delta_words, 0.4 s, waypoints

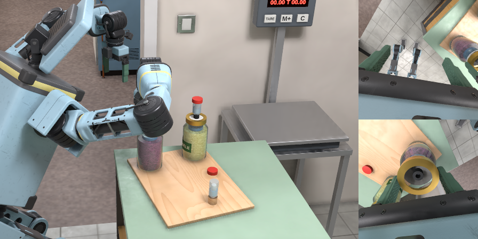R -69 898 1700, 0 100 1, -98 0 20, 77. L -213 799 1888, 0 100 0, 67 0 -74, 110. Base. Camera 1103, 2 46 89, 100 -4 0

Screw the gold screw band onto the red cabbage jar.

R down 11 close 10 L right 0
